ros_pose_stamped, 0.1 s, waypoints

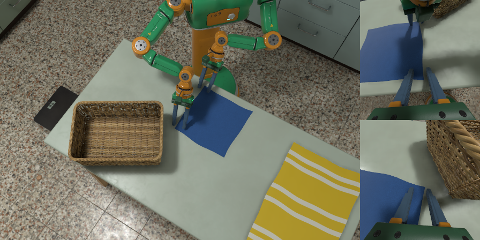R 462 -269 816, 53 -29 -80, -56 -82 -8, 34. L 322 -124 816, 48 -42 -77, -72 -69 -7, 34. Camera 1056 -362 2274, -39 6 -92, 23 97 -3
right_pose: {position: {x: 0.4619, y: -0.2695, z: 0.8163}, orientation: {x: 0.902, y: -0.292, z: 0.312, w: 0.057}}
right_gripper: {position: 0.0341}
left_pose: {position: {x: 0.3222, y: -0.1239, z: 0.8160}, orientation: {x: 0.863, y: -0.378, z: 0.321, w: 0.100}}
left_gripper: {position: 0.0337}

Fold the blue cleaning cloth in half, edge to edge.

right_pose: {position: {x: 0.4611, y: -0.2684, z: 0.8110}, orientation: {x: 0.905, y: -0.289, z: 0.307, w: 0.053}}
left_pose: {position: {x: 0.3225, y: -0.1241, z: 0.8134}, orientation: {x: 0.864, y: -0.375, z: 0.320, w: 0.101}}
left_gripper: {position: 0.0343}
